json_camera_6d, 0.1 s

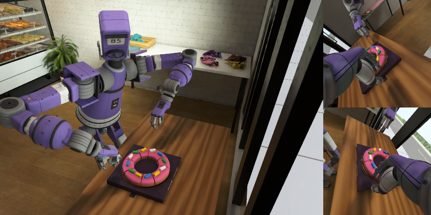R -230 253 977, -3 85 52, 80 -29 52, 24, tips 15 27 124, 24 66 125, 6 66 125, -10 40 66. L -23 92 1210, -3 86 50, 56 -41 73, 23, tips 15 -28 124, 24 -65 125, 6 -66 125, -10 -40 66. Base. Camera 855, 3 -86 -51
{"right": {"position": [-0.230, 0.253, 0.977], "rotation": [-0.596, -0.433, 0.676, 0.802, -0.286, 0.525], "gripper": 0.024, "thumb": [0.015, 0.027, 0.124], "index": [0.024, 0.066, 0.125], "middle": [0.006, 0.066, 0.125], "ring": [-0.010, 0.040, 0.066]}, "left": {"position": [-0.023, 0.092, 1.210], "rotation": [-0.831, -0.303, 0.467, 0.556, -0.405, 0.726], "gripper": 0.023, "thumb": [0.015, -0.028, 0.124], "index": [0.024, -0.065, 0.125], "middle": [0.006, -0.066, 0.125], "ring": [-0.010, -0.040, 0.066]}, "base": [0.000, 0.000, 0.000]}

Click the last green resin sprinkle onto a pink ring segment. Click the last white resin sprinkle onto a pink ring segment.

{"right": {"position": [-0.230, 0.253, 0.977], "rotation": [-0.596, -0.433, 0.676, 0.802, -0.285, 0.525], "gripper": 0.024, "thumb": [0.014, 0.027, 0.124], "index": [0.024, 0.067, 0.125], "middle": [0.006, 0.066, 0.125], "ring": [-0.010, 0.040, 0.066]}, "left": {"position": [-0.024, 0.090, 1.217], "rotation": [-0.809, -0.323, 0.492, 0.587, -0.399, 0.704], "gripper": 0.024, "thumb": [0.015, -0.027, 0.124], "index": [0.024, -0.065, 0.125], "middle": [0.007, -0.065, 0.125], "ring": [-0.010, -0.040, 0.065]}, "base": [0.000, 0.000, 0.000]}
